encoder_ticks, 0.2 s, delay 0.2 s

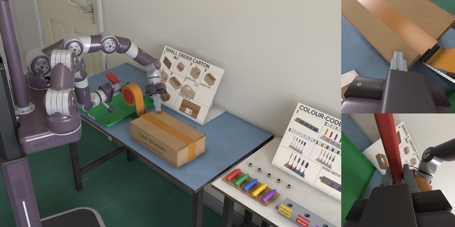R joints -63 46 66 51 45 -77 -81, 438 208 938, 95 32 0, 12 -35 93, 26. L joints -2 71 11 51 -136 -65 24, 557 27 877, -16 -63 -76, -77 56 -30, 0. Torso joints 741. Base. Camera -179 -1632 2014, 37 76 -54, 90 -43 0
1335,2569,2795,2623,2566,1170,1123,26,2021,2855,2172,2627,503,1303,2325,0,741,0,0,2048

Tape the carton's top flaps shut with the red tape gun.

1341,2578,2793,2623,2562,1171,1108,0,2020,2863,2173,2623,499,1312,2328,0,740,0,0,2048
